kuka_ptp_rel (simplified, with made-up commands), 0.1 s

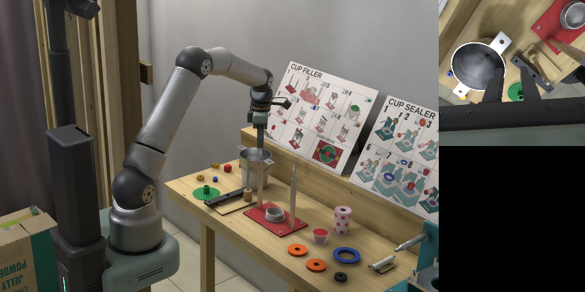R joints -17 37 -2 81 1 63 58, 614 155 200, 0 -1 -100, -68 -73 1, 24. Torso joints 503. Camera -679 -1346 1075, 55 73 -41, 80 -60 0

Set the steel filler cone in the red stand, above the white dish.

PTP_REL {A1 -0.35, A2 0.62, A3 0.06, A4 0.24, A5 0.00, A6 -0.88, A7 0.40}
